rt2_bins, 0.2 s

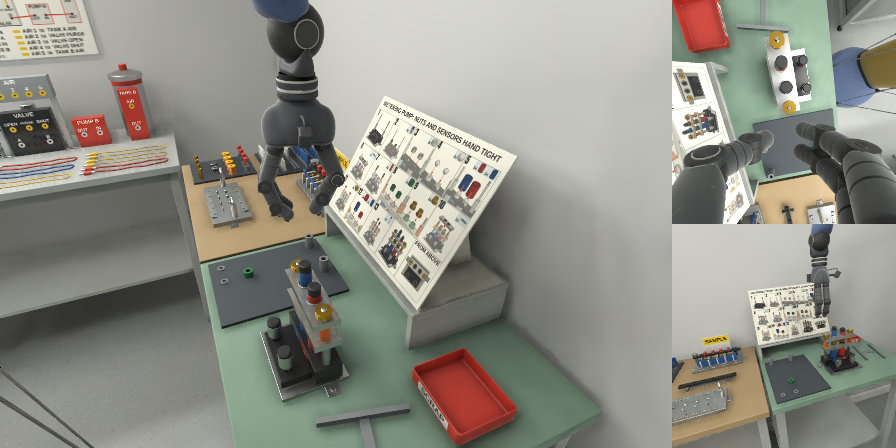R 633 -228 1117, -3 2 -100, -82 57 4, 25, tips 0 -24 177, 15 23 178, -15 23 178. Camera 284 -696 1435, 57 63 -53, 73 -68 -2

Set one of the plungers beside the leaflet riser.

0 119 118 121 129 129 141 213 128 128 128 128 128 128 128 128 128
